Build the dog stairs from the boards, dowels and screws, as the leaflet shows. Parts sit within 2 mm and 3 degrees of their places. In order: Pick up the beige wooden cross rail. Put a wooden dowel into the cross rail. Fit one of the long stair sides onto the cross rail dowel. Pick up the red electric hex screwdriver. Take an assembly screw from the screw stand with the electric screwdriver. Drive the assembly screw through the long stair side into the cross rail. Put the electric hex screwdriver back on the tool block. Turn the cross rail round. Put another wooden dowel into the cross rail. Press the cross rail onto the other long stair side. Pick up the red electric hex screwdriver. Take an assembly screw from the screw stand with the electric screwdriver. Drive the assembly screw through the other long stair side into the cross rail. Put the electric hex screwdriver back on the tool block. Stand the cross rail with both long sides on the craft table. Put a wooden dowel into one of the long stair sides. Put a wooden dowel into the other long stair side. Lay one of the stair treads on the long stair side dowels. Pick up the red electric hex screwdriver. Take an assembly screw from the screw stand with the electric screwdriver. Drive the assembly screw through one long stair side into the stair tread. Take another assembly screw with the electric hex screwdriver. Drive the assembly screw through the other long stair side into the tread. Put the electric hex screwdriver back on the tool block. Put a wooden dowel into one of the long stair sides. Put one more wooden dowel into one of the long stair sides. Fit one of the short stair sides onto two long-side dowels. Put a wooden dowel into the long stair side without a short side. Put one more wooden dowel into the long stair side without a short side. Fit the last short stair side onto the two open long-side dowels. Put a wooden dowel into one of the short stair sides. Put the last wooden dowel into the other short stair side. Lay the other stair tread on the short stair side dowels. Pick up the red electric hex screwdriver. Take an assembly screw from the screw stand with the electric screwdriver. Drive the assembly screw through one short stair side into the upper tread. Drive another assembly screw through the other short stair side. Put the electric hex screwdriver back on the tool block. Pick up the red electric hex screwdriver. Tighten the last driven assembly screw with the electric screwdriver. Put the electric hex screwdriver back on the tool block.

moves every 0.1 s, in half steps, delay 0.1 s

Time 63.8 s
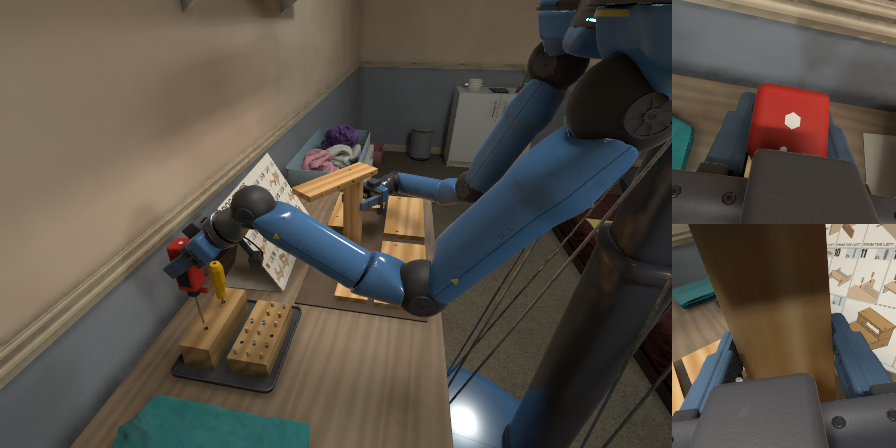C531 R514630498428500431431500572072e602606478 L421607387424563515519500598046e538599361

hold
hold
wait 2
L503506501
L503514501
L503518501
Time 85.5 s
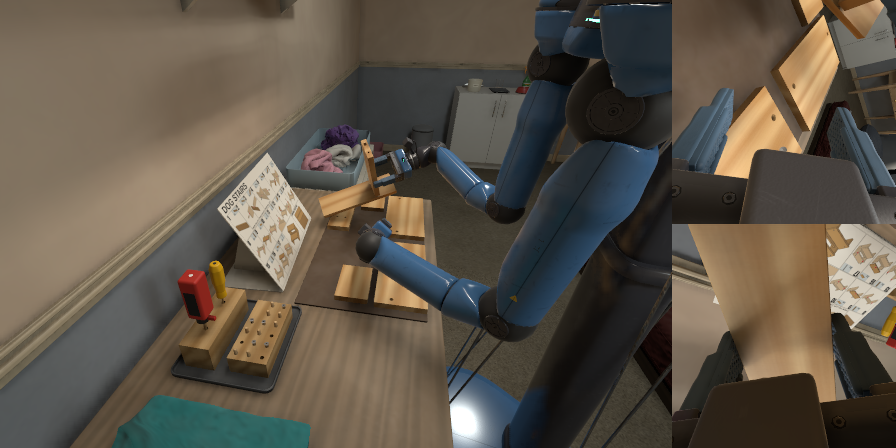C531 R532616524406533492526553419072e618612457 L532642469516541590563426523080e576611358

R519482511532508487500 L499522494500492491500
R519486507531506485500
R516488506530504483500 L500500500
R511490504529502482500
R508494503528502480500
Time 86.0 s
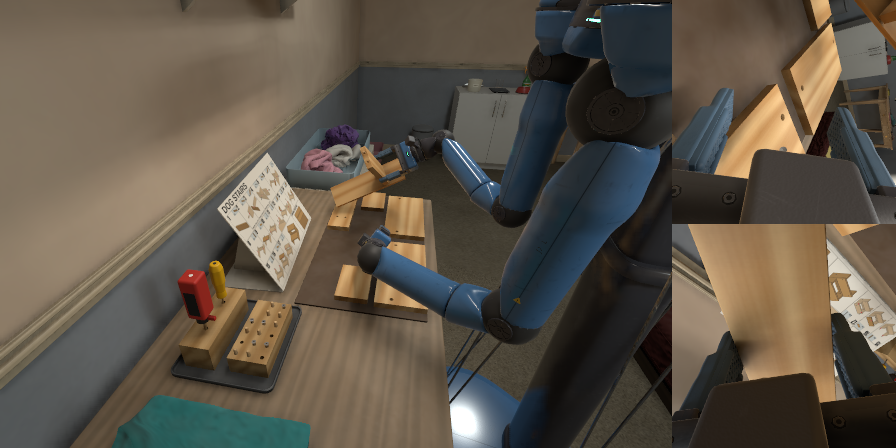C531 R537613526413549511532571438072e620612452 L531646468514540591557422525080e577611357

R508496503529502477500
R507498501529500477500
R505498502527500478500
R502500504526500476500
R499500503525498477500
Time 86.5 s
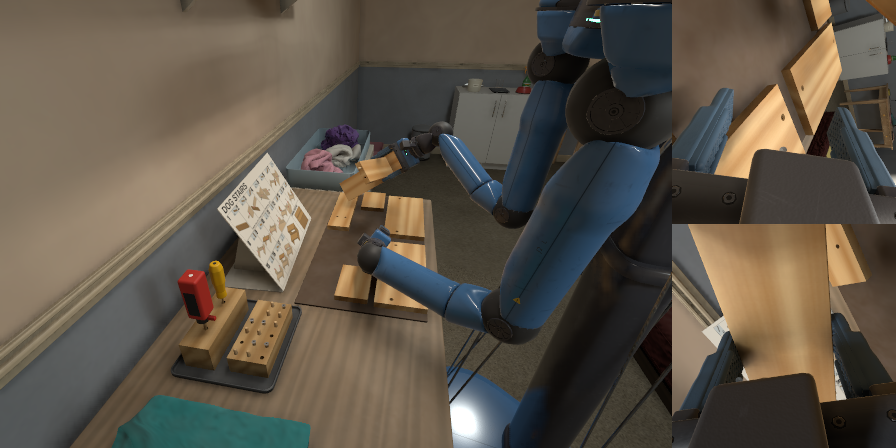C531 R538613527427563527549576457072e621612452 L531646468514540591557422525080e577611357

R498500501514498487500
R500498500
R502496499503500501500
R502496499
hold
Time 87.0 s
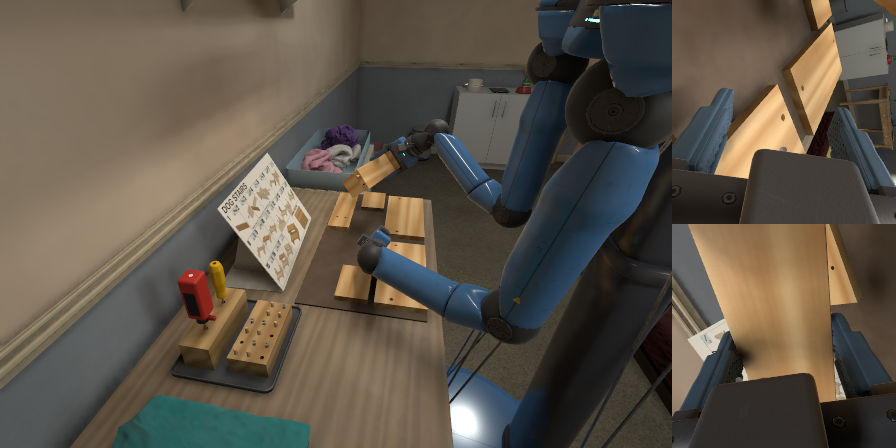C531 R538613528431565530554575462072e620612452 L531646468514540591557422525080e577611357

hold
R500498500502500499500
R498500501507500492500
R495502504516500483500
R491502504522500476500
R489504505525500473500
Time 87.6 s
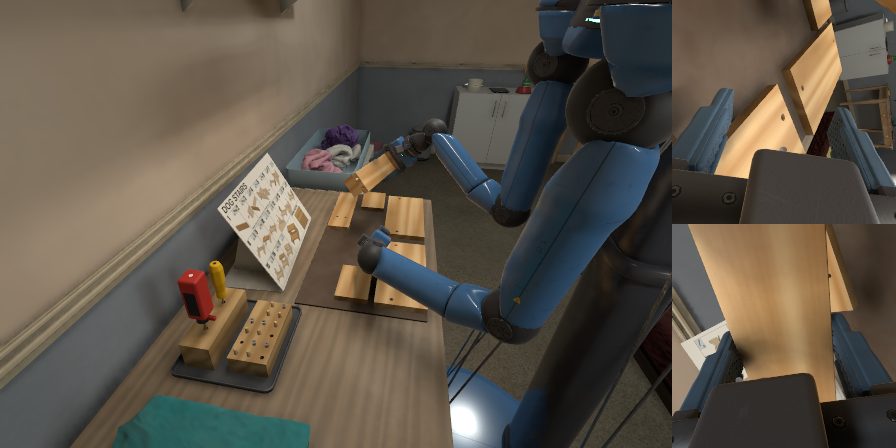C531 R537614528435568534559573466072e620612453 L531646468514540591557422525080e577611357

R486504507525502473500
R483504506523502474500
R478504506523502474500
R476504505525504474500
R473502504525504474500
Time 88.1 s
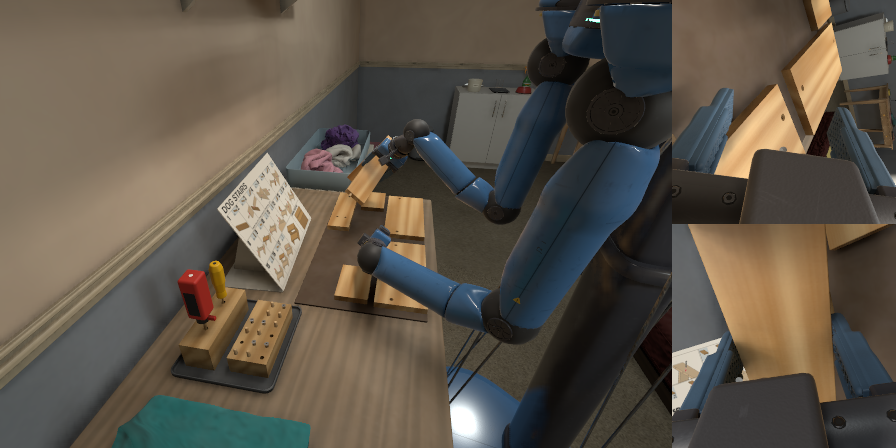C531 R533616530456573551576561479072e614611457 L531646468514540591557422525080e577611357

R472500502523504474500
R470498503524506475500
R470496501526508476500
R469494499526508476500
R469492499526508476500
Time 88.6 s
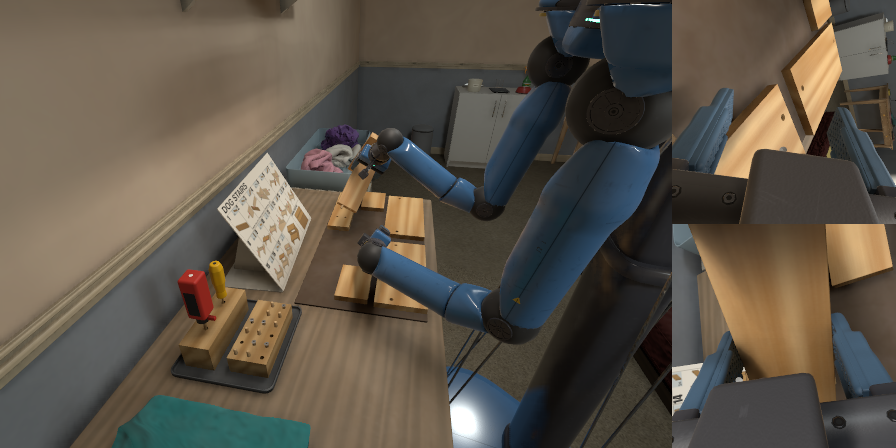C531 R524616531480566572589543486072e602609460 L531646468514540591557422525080e577611357

R471490499527508478500
R471488499527508478500
R471488499527508478500
R473486500528508480500
R476486500530508479500
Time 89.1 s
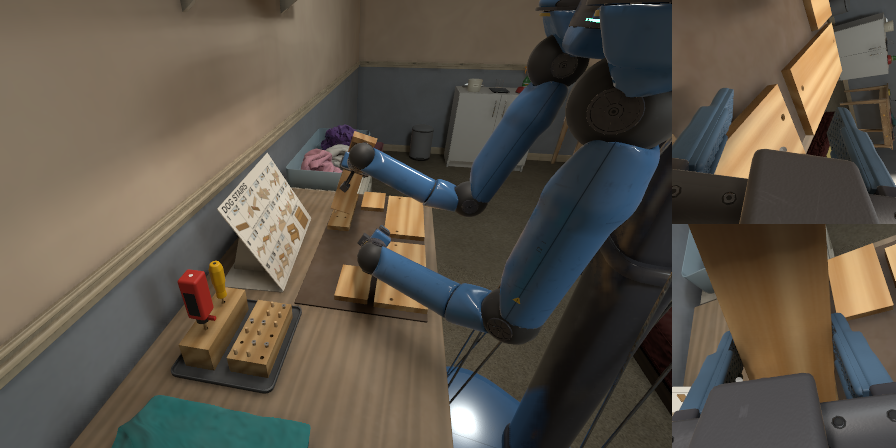C531 R516615531497550586595527487072e592607460 L531646468514540591557422525080e577611357

R478484500530508479500
R479484501528508480500
R479484503528506480500
R481486507530506479500
R485488510530506479500
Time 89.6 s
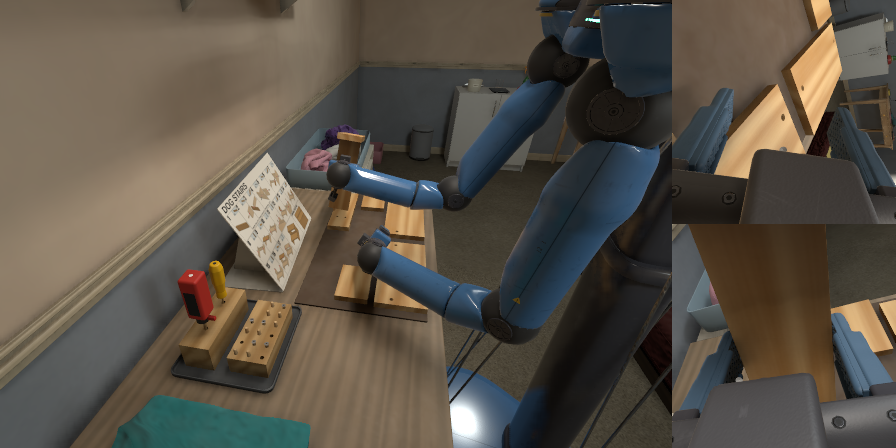C531 R510611532512524596598512485072e581602460 L531646468514540591557422525080e577611357

R488498512524504482500
R492516511520502486500
R497528508514502491500
R499536503506502495500
R500528500
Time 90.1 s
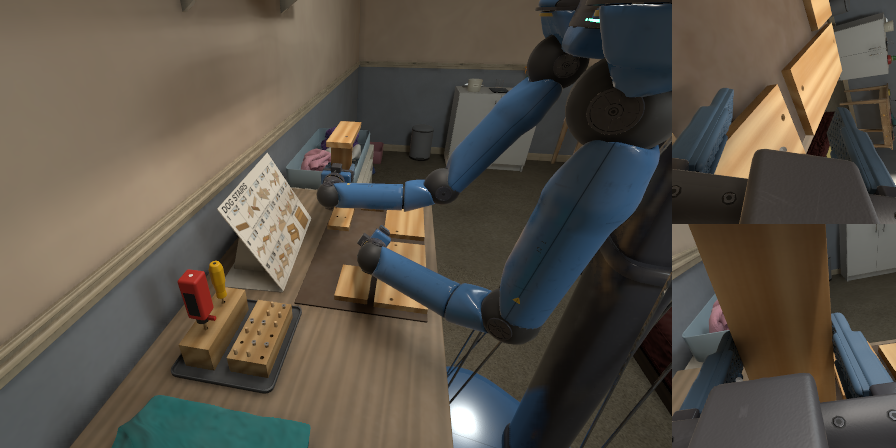C531 R507615535518500598598500482072e572597462 L531646468514540591557422525080e577611357

R502512499
R502500499
hold
hold
hold
R501506497504500500500
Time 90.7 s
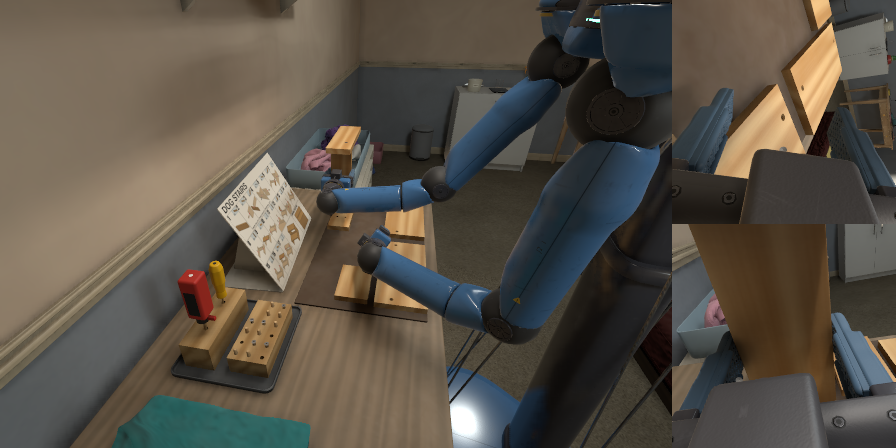C531 R507618535518500598598500482072e572597462 L531646468514540591557422525080e577611357

R503516496506500499500
R503518496
R504514498
R504510498
R502508499
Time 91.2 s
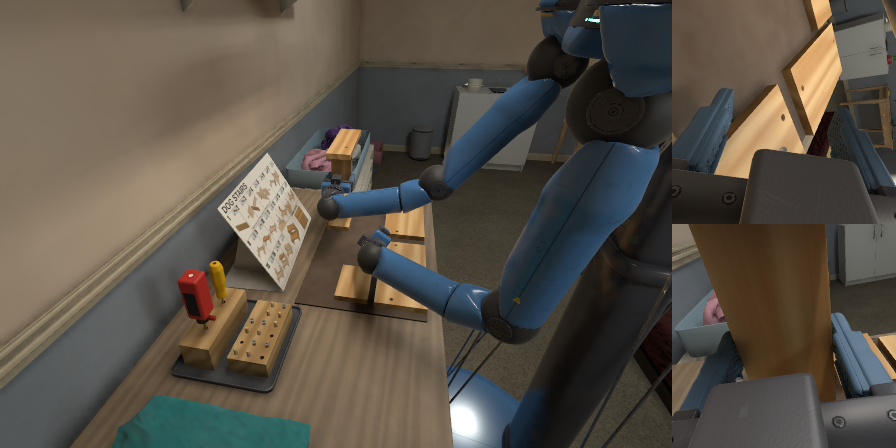C531 R507622534518498598598500482072e570596462 L531646468514540591557422525080e577611357

R500508500
R502508499
R502506499
hold
hold
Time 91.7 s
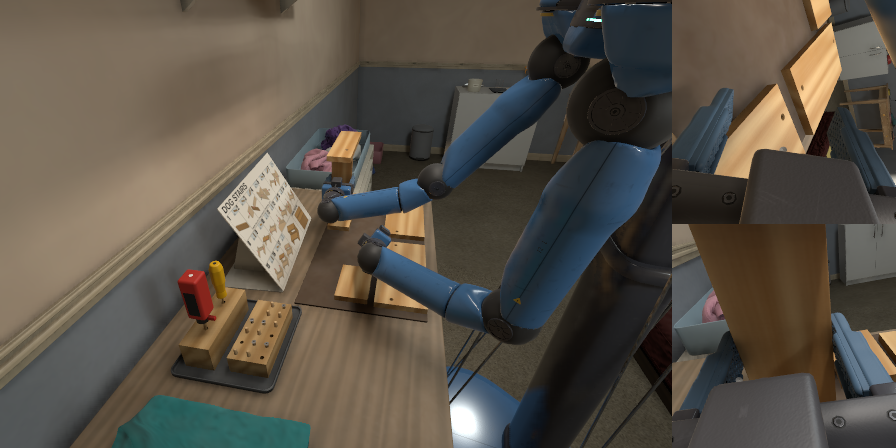C531 R507624534518498598598501482072e569595462 L531646467514540591557422525080e577611357

R502512499
R502520499
R502522499
R502522499
R502512499
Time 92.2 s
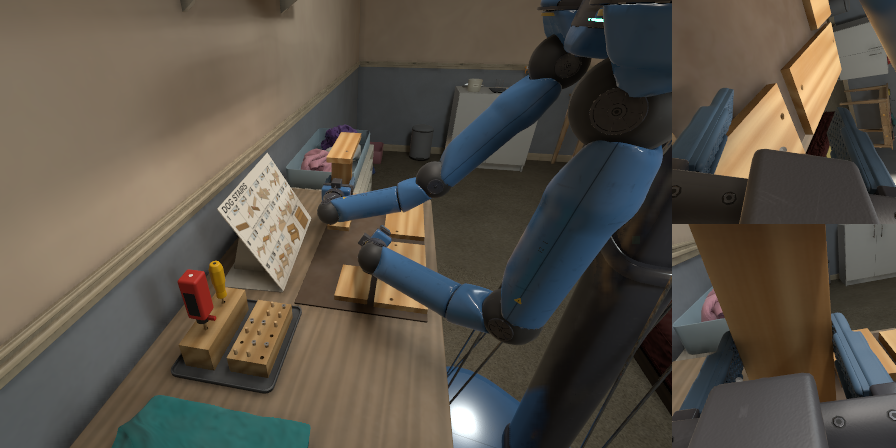C531 R507625534518497598598501482072e567594463 L531646467514540591557422525080e577611357

R502502499
hold
hold
hold
R501500497
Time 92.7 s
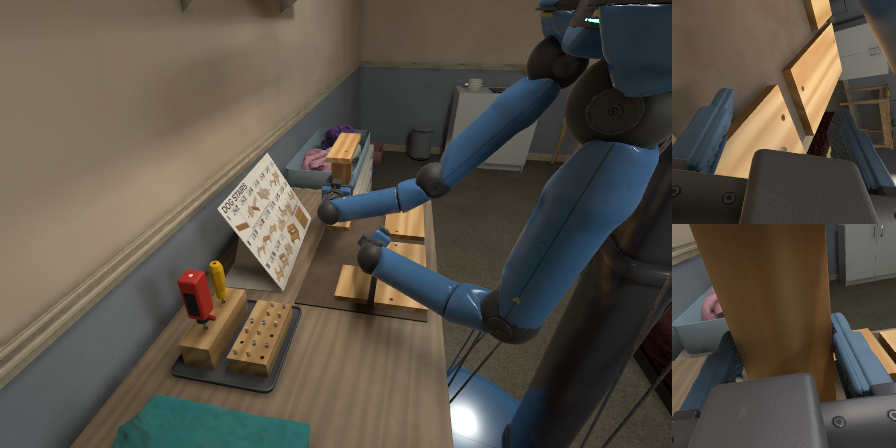C531 R507625535518497598598500482072e568594462 L531646468514540591557422525080e577611357

hold
hold
R501478497
R501458497
R498446496499498507500
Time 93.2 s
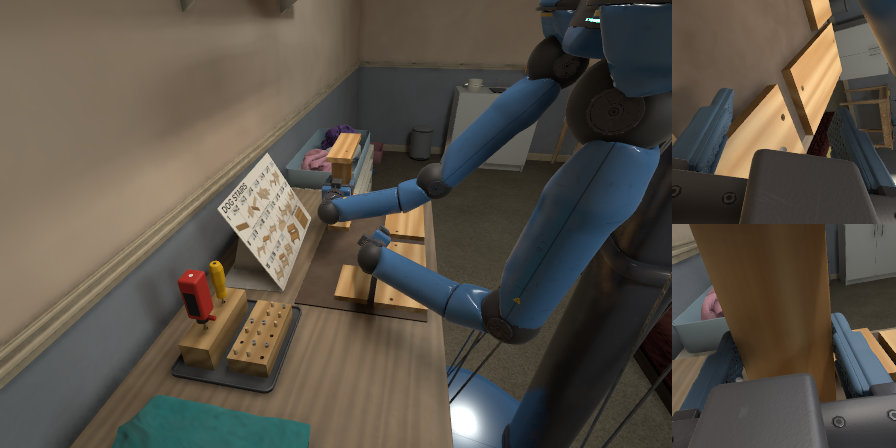C531 R507623534518499598598499482072e571596462 L531647468514540591557422525080e577611357

R501452493496494515500
R502456490490490520500
R506460490487488524500
R509460491483490526500
R514460491481490525500
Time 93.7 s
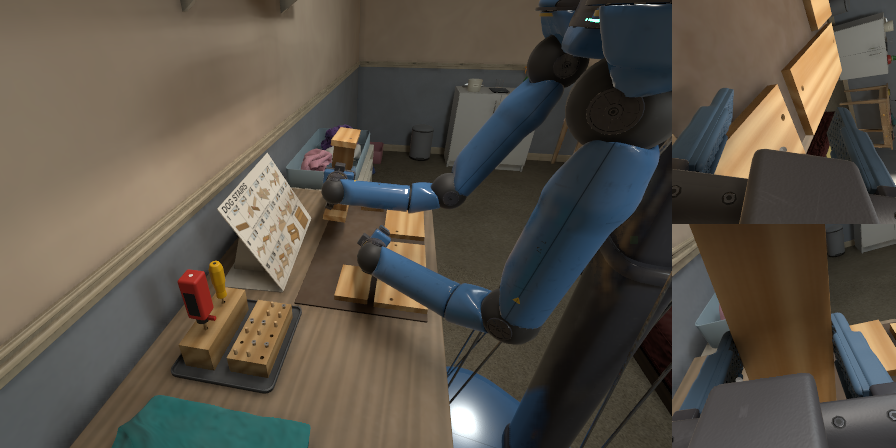C531 R507612532509515598598515489072e582603459 L531646468514540591557422525080e577611357

R514460493481492525500
R517462494480494523500
R518466496476494520500
R517470494476492518500
R514476493476492518500
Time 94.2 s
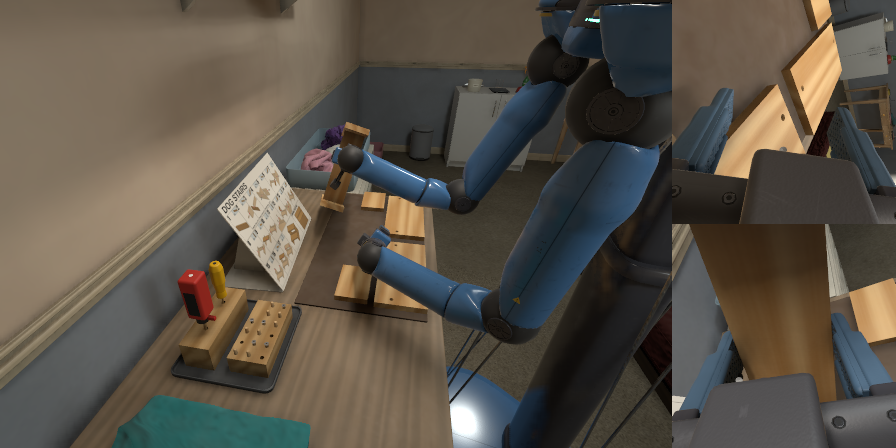C531 R511604531497538592594532490072e587605459 L531646468514540591557422525080e577611357

R512480492475492517500
R510484493474492515500
R506488490474492515500
R505492487474490515500
R503494488473490513500
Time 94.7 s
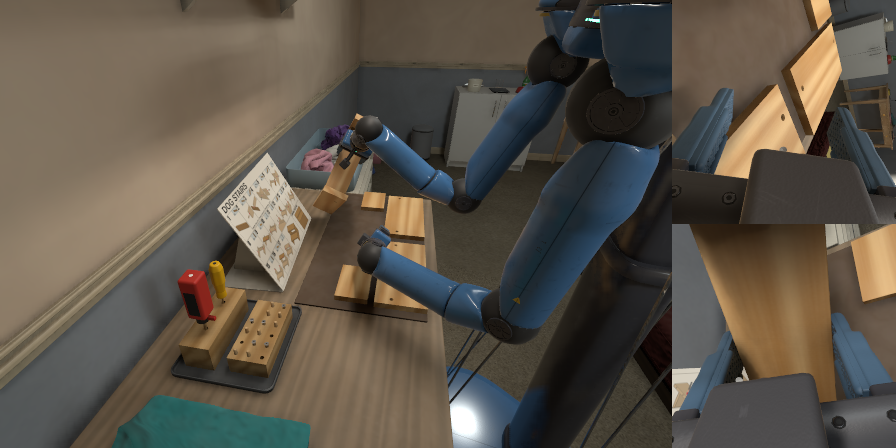C531 R514600528480563575589543488072e590606463 L531646468514540591557422525080e577611357

R502494486470490512500
R501494484471488514500
R500498482473488513500
R502500481472490511500
R501500479469490510500
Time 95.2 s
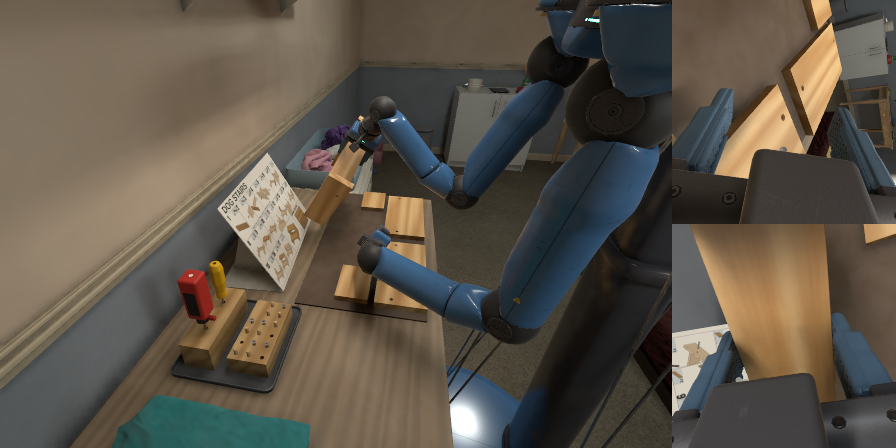C531 R514601524464579549586549484072e590605468 L531646468514540591557422525080e577611357

R501502479469488510500
R504502480470490512500
R506502480470492512500
R507504477468492511500
R508506476467492509500
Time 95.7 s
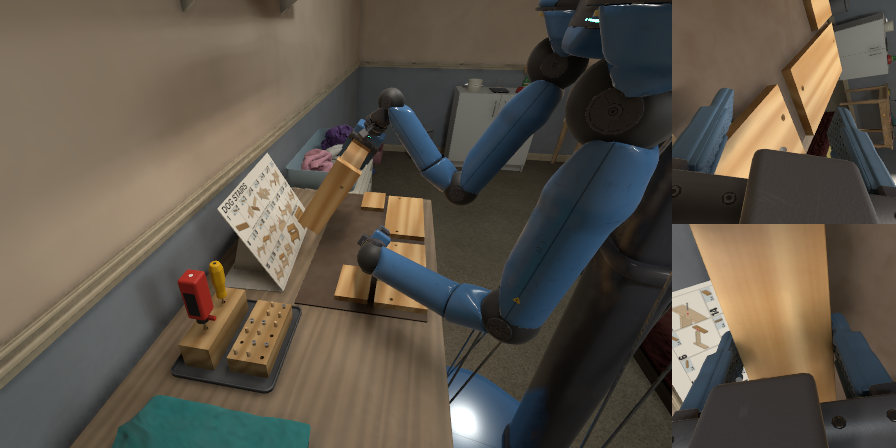C531 R514602518452586519583551477072e592604473 L531646468514540591557422525080e577611357

R509506478467494509500
R509508478467496509500
R509508478467498509500
R508506480469498508500
R507502488480498505500
